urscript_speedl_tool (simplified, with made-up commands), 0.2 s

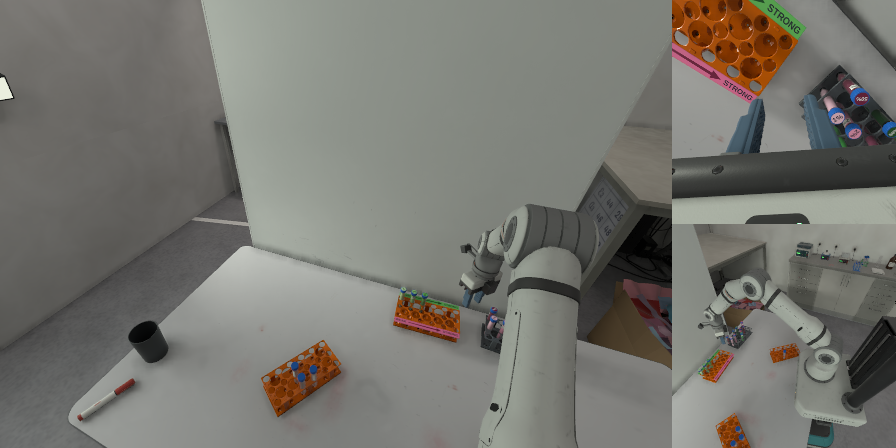R 426 713 601, 0 100 1, 92 -1 38, 36. Base. Camera 872, 0 57 82, 100 0 0

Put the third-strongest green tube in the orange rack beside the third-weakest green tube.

speedl(in_tool([-0.199, 0.137, 0.002, 0.01, 0.00, 0.06]), a=5)
rq_move(171)
set_base([0.000, 0.000, 0.00])
